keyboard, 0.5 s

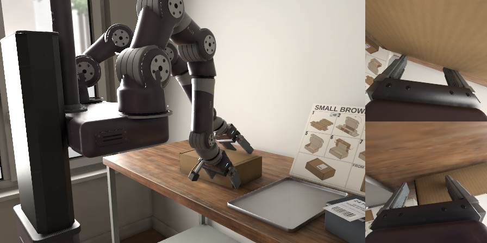R 134 376 1027, 37 77 52, -73 -11 67, 94. L 229 330 1225, 64 73 22, -52 21 83, 93. Base. Camera 411, 0 16 99, 100 3 0

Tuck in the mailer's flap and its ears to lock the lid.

R> d7 w6 L> s1
